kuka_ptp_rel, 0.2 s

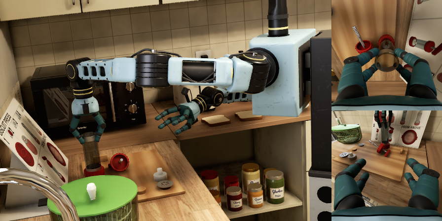R joints 32 40 -62 120 -142 23 -81, 440 65 109, 44 86 -26, 89 -46 0, 86, tips 19 -51 131, 19 51 131, -19 51 131, -19 -51 131. L joints 105 47 -109 67 -78 86 57, 573 349 148, 1 0 -100, 77 64 1, 30, tips 19 23 130, 19 -23 130, -19 -23 130, -19 24 131. Torso joints 753. Base. Camera -327 1441 589, 47 -84 -26, -88 -46 -10

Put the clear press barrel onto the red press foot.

R: GRIP(86.5)
L: PTP_REL {A1 -1.09, A2 0.11, A3 1.72, A4 -0.58, A5 -0.70, A6 0.46, A7 -22.90}
L: GRIP(14.8)
